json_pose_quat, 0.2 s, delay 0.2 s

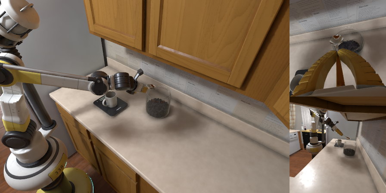R 571 413 258, 22 74 -64, 93 -35 -8, 1. Camera 758 -355 859, -18 75 -64, 97 25 2
{"arm": {"position": [0.571, 0.413, 0.258], "rotation": [0.270, -0.753, -0.503, -0.327], "gripper": 0.001}}

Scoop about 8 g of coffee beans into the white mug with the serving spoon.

{"arm": {"position": [0.611, 0.411, 0.247], "rotation": [0.268, -0.727, -0.491, -0.398], "gripper": 0.000}}
